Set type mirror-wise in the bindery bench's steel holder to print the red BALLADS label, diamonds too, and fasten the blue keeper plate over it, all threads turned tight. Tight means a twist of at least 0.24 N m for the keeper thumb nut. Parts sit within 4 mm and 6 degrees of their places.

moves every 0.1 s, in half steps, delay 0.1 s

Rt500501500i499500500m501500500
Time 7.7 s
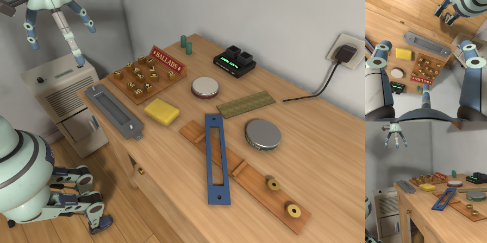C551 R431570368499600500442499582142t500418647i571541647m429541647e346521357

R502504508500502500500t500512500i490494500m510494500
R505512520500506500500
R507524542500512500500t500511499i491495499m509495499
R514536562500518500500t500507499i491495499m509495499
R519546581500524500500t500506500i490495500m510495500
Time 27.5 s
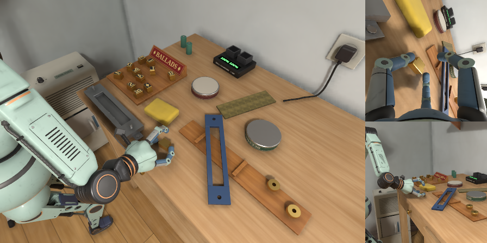C551 R485638342550541576584454470051t500466646i529516646m471517646e403549327

R506484514449500536500t500497501i504502501m497502501
R511492518435500542500
R513498516431500544500
R515500516433500542500
R512500514441502538500
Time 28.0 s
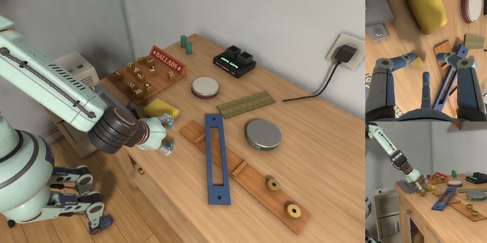C551 R486635345529584546596474488051t500466646i529516646m471517646e396540342

R510502512451502532500
R506504508463500523500
R502506504476500515500
R500504502486500508500
hold
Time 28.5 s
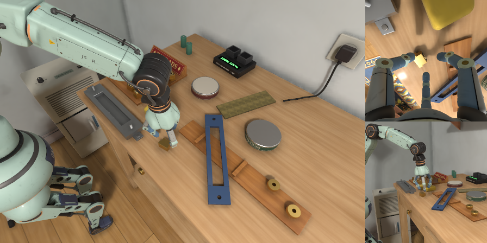C551 R488636346505600507600496494052t500466646i530517646m470517646e403545351

hold
R500500500
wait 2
R500506504500502500500t500504500i496498500m504498500
R502512508
R502516508500502502500t500504500
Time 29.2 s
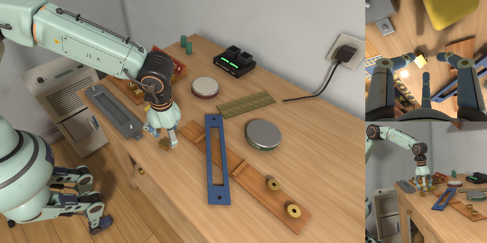C551 R488638347503600505600497494049t500468646i528516646m472516646e404546352

R502518506i497499500m503498500
R500520502500502500500t500505499i493496498m507496498
R500520500t500501500i498499500m502499500
R500520500t500505499i495497499m505497499
R500516500t500498501i503502502m497502502
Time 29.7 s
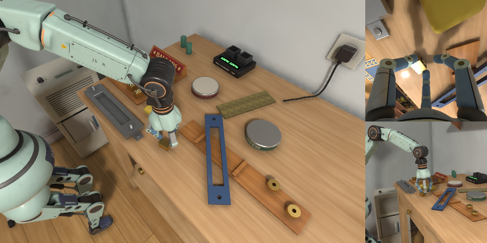C551 R488643348503600505600497492037t500472646i522513645m478513645e405547352

R500510500i503502501m497502501
Rm496502501
hold
Rt500505500i496497500m504497500
Ri496497500
Rt500505500i496497500
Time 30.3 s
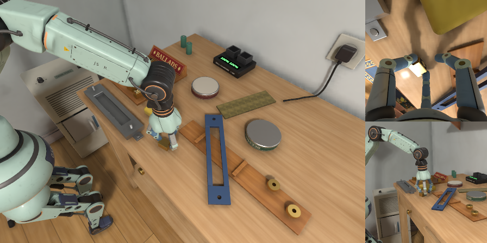C551 R488645348503600505600498493041t500472647i525514647m475514647e406548352

Rt500505500i495498500m505497500
Rt500503499i497499499m503498499
Rt500505497i494497497m507495496
Rt500508496i491495495m511492494
hold
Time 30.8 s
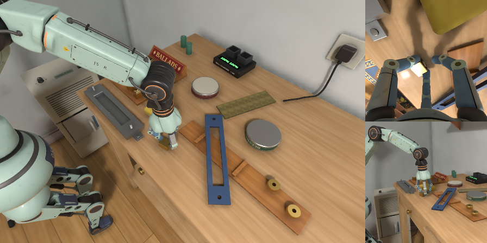C551 R488645348503600505600497493030t500476647i518511646m480513647e406548352

Rt500509497
Rm507491496
Ri499499500m506490496
Rm506489496
hold
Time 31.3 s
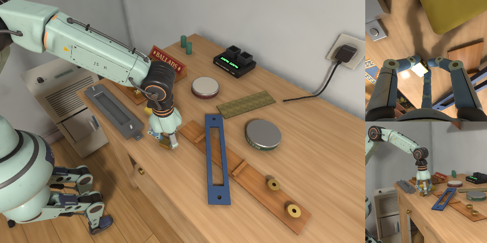C551 R488645348503600505600498493022t500477646i510506642m482514646e406548352

hold
R500498500504500498500
R498496498508500494500
R498492498514500490500m506488496
R496490498520500487500
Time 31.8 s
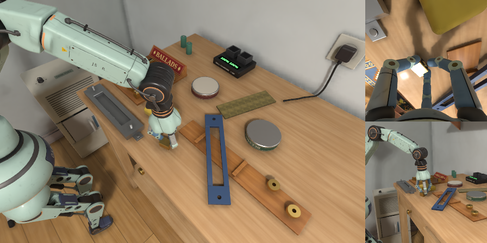C551 R488644348505600508600496492022t500477646i510506642m482514646e405547351

R496490496525500483500
R496492494529500481500
R496492492531500479500
R496492494531500479500
R496496494529500479500
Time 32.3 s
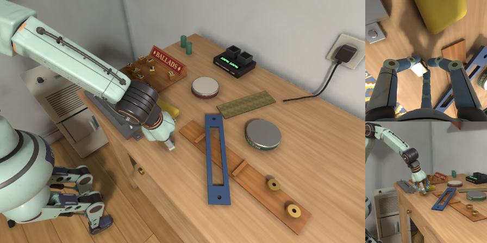C551 R488642347521593532598481489023t500477646i510506642m481513646e400542346

R496496492529500479500
R494496492531498479500
R494498494531498479500
R496500494531500479500
R496500494531500481500
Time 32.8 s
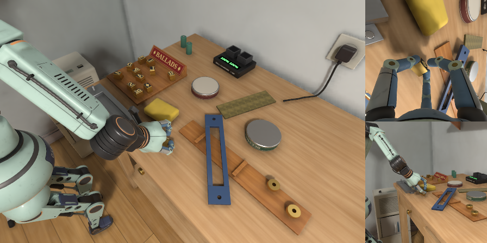C551 R487640346538574556593467482023t500477646i510506642m481512646e398542339

R496500492529500481500
R496502494527500481500
R498502494523500483500
R498504496520500487500
R496502496514500492500
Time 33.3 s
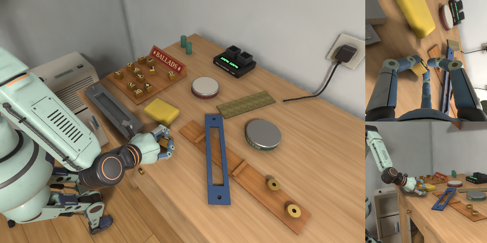C551 R487639345549549572586457471023t500477646i510506642m480512646e402547331

R496502496508500494500
R496502494504500496500
R494502494m506488495
hold
R498500498
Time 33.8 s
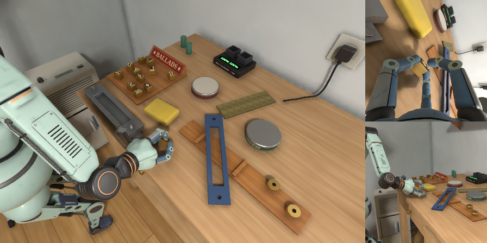C551 R485640344551541576583454468023t500477646i510506642m480512646e404549328

hold
hold
Rt500506498m507493497
Rt500502499m502497499
Rt500499500i501501500m499500500
Rt500497500i503502500m497501500
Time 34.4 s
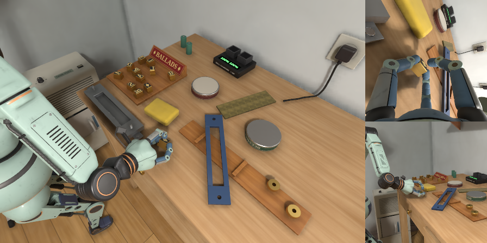C551 R485640343551541576583455468024t500477646i510506642m479512646e404549328

Rt500495500i505503501m495502500
Rt500493500i511506503m494503500
Rt500496500i512507504m497502500
Ri510506503
Ri507504502
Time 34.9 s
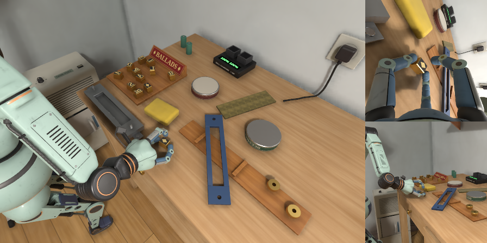C551 R485640343551541576583455468040t500469647i519511644m473515647e404549328

hold
R500498500t500501500i501500501m501500500
R500484500t500504499i495497499m506497498
R500470500498498498500t500501500i500500501m501500500
R500466500486490488500t500504499i496498499m505498499
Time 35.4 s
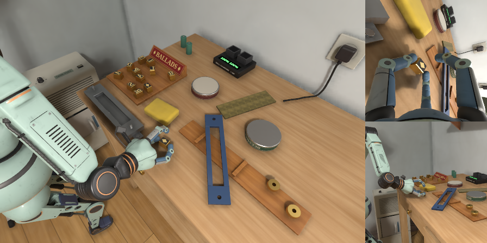C551 R485639343551541576583455468042t500470646i525514646m474515646e403549328

R502470502469482479500t500500501i501501501m499501501
R502482502455474469500
R502492504447466464500
R502498502443458464500m499500500
R502500502443454464500
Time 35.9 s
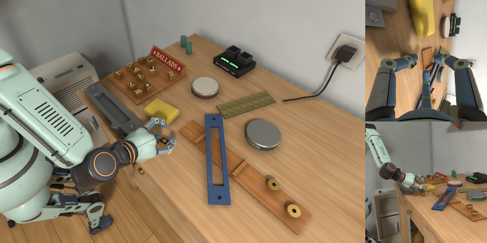C551 R486633344547553570573432502040t500472647i524514647m476514647e398543333

R502498504443452464500
R502498504445450466500
R502500504447446470500
R502500502449444472500
R502500502451442476500
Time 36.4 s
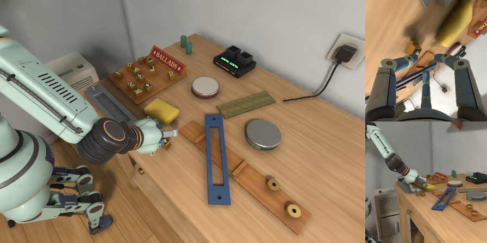C551 R486633344538573557531432566040t500472647i524514647m475514646e395540339

R502498504451440478500
R502498504455442479500
R502500502463448485500
R502500502472454489500
R500502502478464493500
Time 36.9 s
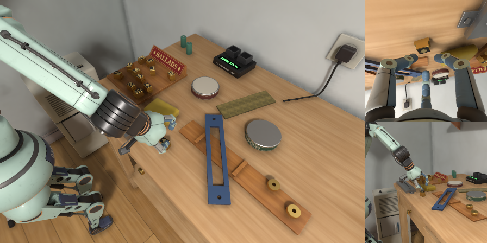C551 R486633344528587541475465590040t500472647i524514647m475514646e395539343

R500502502484476495500
R500502502490484496500
R500502500
hold
hold
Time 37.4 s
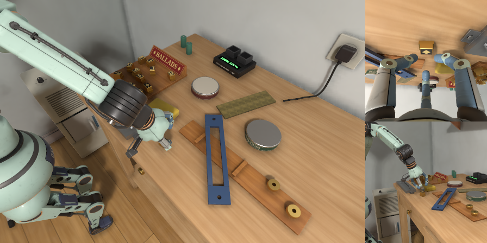C551 R486634345524591535454479586040t500472647i524514647m475514646e395539345

hold
hold
R502510502500502500500
R502520504
R502526504500502500500
R502524502
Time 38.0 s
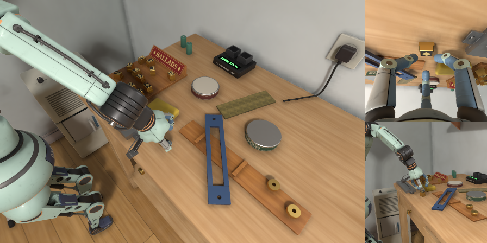C551 R486636345524591535455479587040t500472647i524514647m475514646e396540345

R500520502
R500516502
R500510500
hold
hold
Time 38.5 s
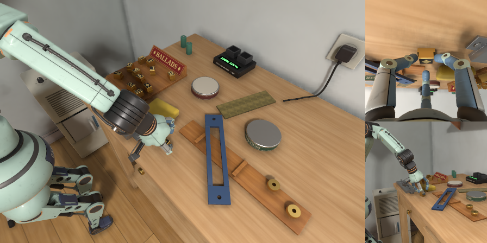C551 R486641345524591535455479587040t500472647i524514647m475514646e398541345

Rt500506499i495497499m504498500
hold
Rt500506500i495497500m504498500
Rt500499500i500499500m504498500
Rt500502499i498498499m502499499
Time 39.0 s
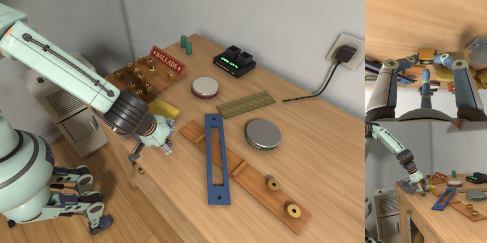C551 R486641345524591535455479587033t500476647i521513647m479512646e398541345

Rt500505498i493495497m505497498
Rt500510496i489493495m508495496
Rt500510496i489492494m509495496
Rt500510497i489491495m507496497
Rt500509497i491490495
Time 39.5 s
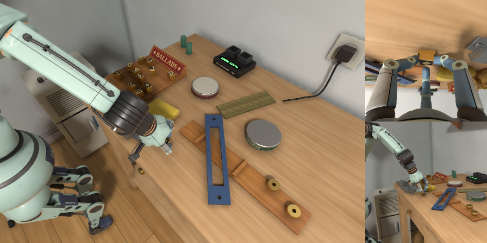C551 R486641345524591535455479587023t500477646i518514646m488507643e398541344

Ri492489496
hold
hold
R500484500t500509496i493488495
R500466500
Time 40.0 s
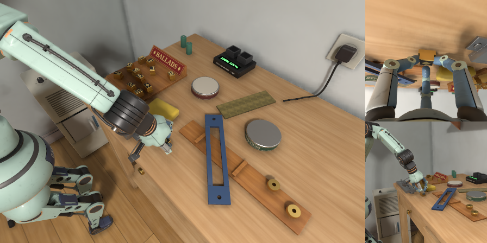C551 R486641345524591535455479587021t500477646i517514646m490506642e398541344

R496448502498504502500
R488440510498510504500
R465450529496526506500i493487495
R438468548494544512500
R418478567494562514500
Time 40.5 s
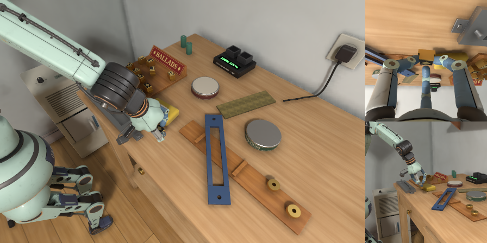C551 R481628349525592529470479593021t500477646i518513646m491505642e390535348

R408486575492572514500
R406490575492572510500
R408494573494572508500
R412498571496570504500
R414502571496570500500
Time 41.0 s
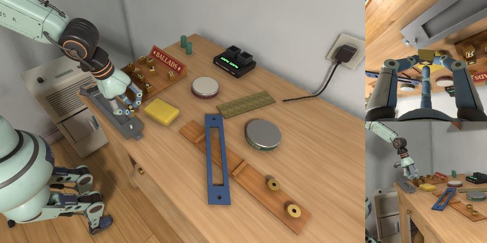C551 R456625369528596504535486592022t500477646i518513646m491505642e364524359

R416504569496568498500i494487495
R418508567496566496500
R420512565496566492500
R422512565496564488500
R426514560498560488500
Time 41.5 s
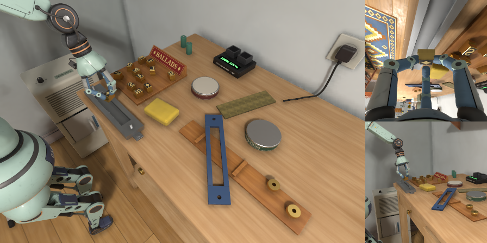C551 R433627387529594481582486555022t500477646i520512647m491505642e352522359

R442522548500548490500
R457530533500534492500
R477530517500520496500
R492524506
R500512502
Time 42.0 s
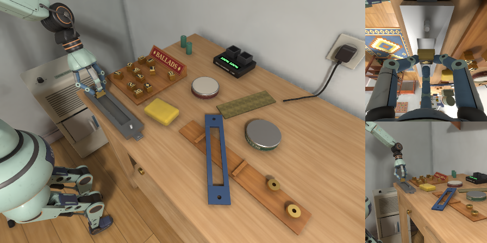C551 R421634396529591469594479526022t500477646i520512647m491505642e356523363

hold
hold
hold
hold
R494500506498500498500
R488504510496498496500
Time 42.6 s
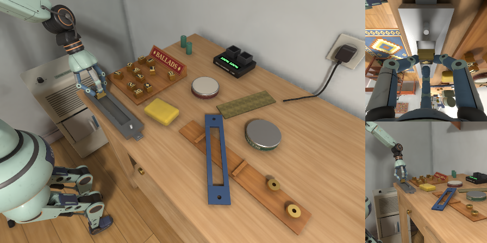C551 R421635396529591470594479526022t500477646i520512647m491505642e356523364

R488508510
R492512508498498498500
R496516504
R498516502
R498512502
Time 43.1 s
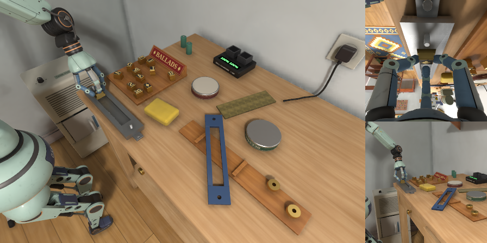C551 R419638398531589468593478528022t500477646i520512647m491505642e358524366

R496508504
R496504504
hold
hold
R500502500t500507497i493492496
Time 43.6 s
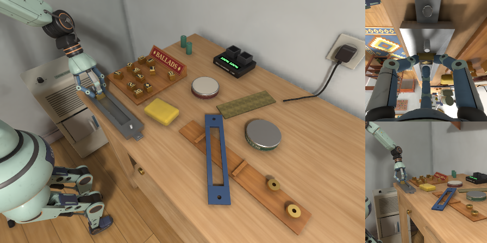C551 R418639399531589468593478528022t500477646i520512647m491505642e359524368

Rt500502499i498497499
R500500500t500499500i501500500m499501500
Rt500496500i503501500m497502500
Rt500495500i504501500m495503500
hold
hold
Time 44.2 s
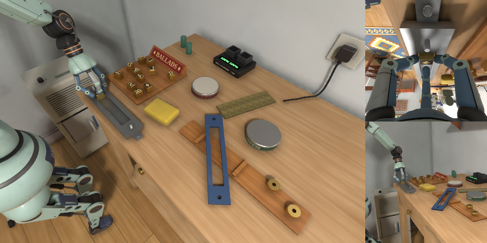C551 R418639399531589468593478528028t500474646i522514647m488507642e359524368

Rt500497501
hold
Rt500497501
R500498500
R500486500t500497501
R502474500502504498500
R512464504506516500500t500501500m495503503
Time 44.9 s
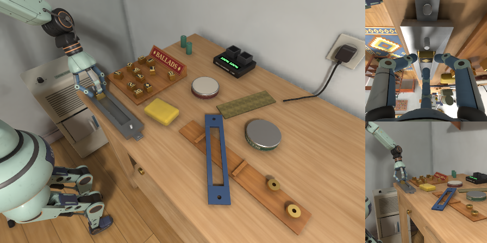C551 R418637399531589468593477528033t500470647i524514647m486508642e358524367

R524462507510530502500m493504504
R540472511516546501500m492504504
R550484514520560501500m494503502
R557490516518568503500
R557492516516570505500
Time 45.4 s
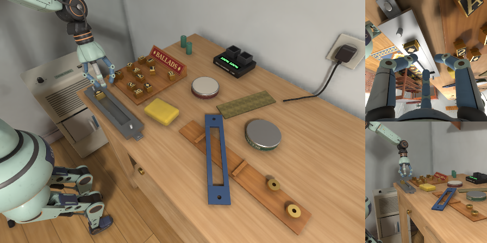C551 R427630402517594471596478485039t500471647i524514647m477513646e361525368

R557494516512572504500
R557496516508572504500
R552498514506566506500
R546500512504558506500
R536506511500546504500
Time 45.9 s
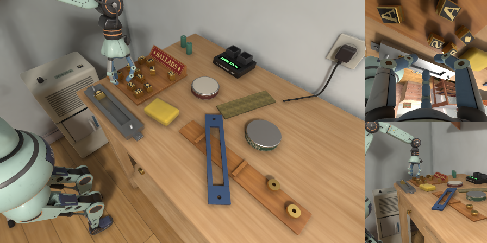C551 R441629406494597476567486427040t500472647i524514647m476514646e377532376

R526512509500536502500
R516516505500522502500
R508518502
R502512500500502500500
hold
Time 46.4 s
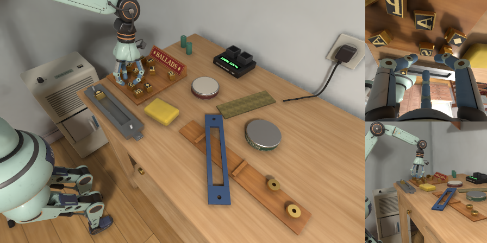C551 R447632408486596478549487414040t500472647i524514647m476514646e386538379

hold
hold
hold
R500510500
R498518498500498498500
R500522498
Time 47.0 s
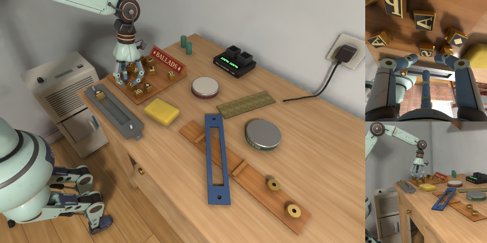C551 R446633408486597478549487413040t500472647i524514647m476514646e387539379

R500522500
R500520500
R500516500
R500508500
hold
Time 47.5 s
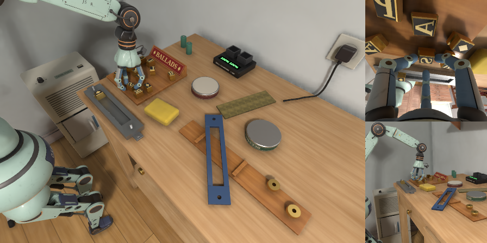C551 R446639408487597478549487414040t500472647i524514647m476514646e388540380

R500500500t500505500i496497500m503498501
hold
Rt500505500i496497500m504498500
Rt500501499i499499499m501499499
Rt500504498i495496497m505498497
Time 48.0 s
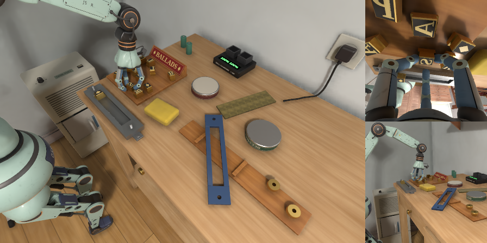C551 R446639408487597478549487414033t500475647i522513647m479512647e388540380

Rt500507497i490493495m508495496
Rt500509497i488492495m510494496
Rm507496497
Rt500508497i490490495
hold
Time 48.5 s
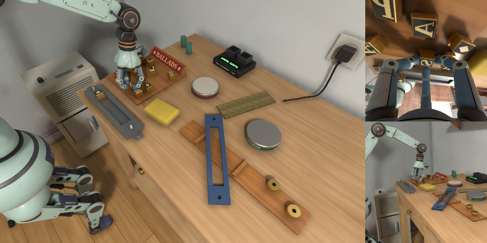C551 R446639408487597478549487414024t500477646i519515647m489506642e388540380

Rm501500500
R500496500
R500484500
R498470500500498500500i491488494
R494456496500490500500
